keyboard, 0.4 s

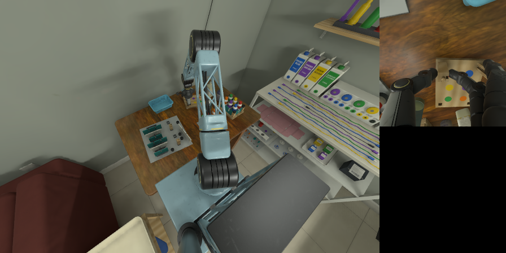R -21 874 886, -1 100 7, -24 -7 97, 22, tips 0 -24 174, 30 99 175, 0 22 177, -30 99 175. Camera 948, 0 82 57, 100 0 0

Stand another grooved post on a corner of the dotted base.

> r5 z6 thumb 0 -2 2 index 0 15 -9 middle 0 3 1 ring 0 15 -9
